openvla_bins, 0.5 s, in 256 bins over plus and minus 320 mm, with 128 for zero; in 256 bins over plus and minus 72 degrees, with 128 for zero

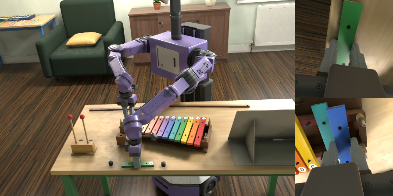R -97 95 1542, 9 87 48, -95 -8 31, 25. L -46 299 1333, 8 87 48, 4 -48 87, 25. Base. Camera 913, -8 -87 -48

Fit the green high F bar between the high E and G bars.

128 135 132 128 128 129 46 128 128 128 128 128 128 46 128 128 128
